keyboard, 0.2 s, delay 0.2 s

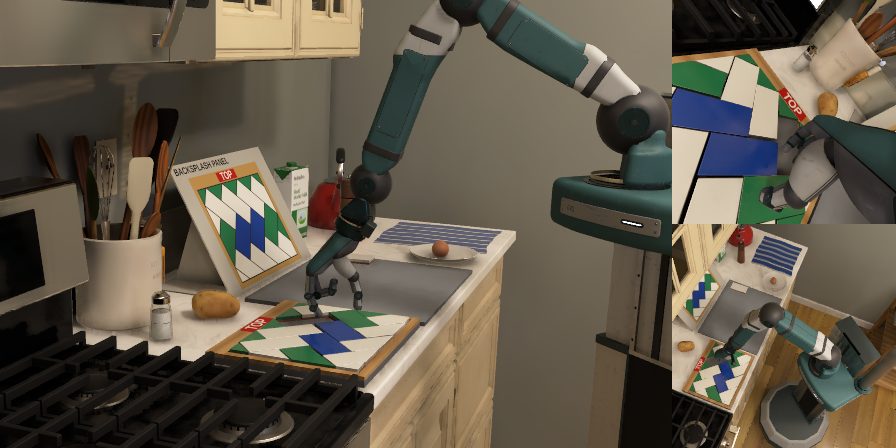R 17 485 1612, 28 96 -1, -95 27 16, 39, tips 15 10 124, 15 84 125, 6 44 74. Base. Camera 540, 1 20 98, 100 -3 0

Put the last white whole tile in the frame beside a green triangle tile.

> d1 r7 w9 e2 thumb 0 -1 0
